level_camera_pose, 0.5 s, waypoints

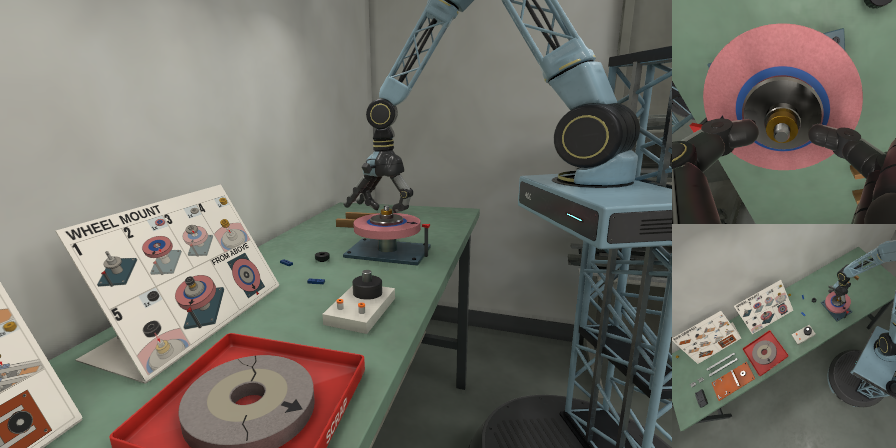R 131 302 1203, 1 100 0, -75 1 66, 50, tips 0 -38 159, 30 124 158, 0 35 161, -30 121 160. Camera 439, -2 27 96, 100 6 0
R533576551501600500425501566050t500500500i500500500m500500500r500500500

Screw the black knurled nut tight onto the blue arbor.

R530566550501600500425501566050i500502498r500502498
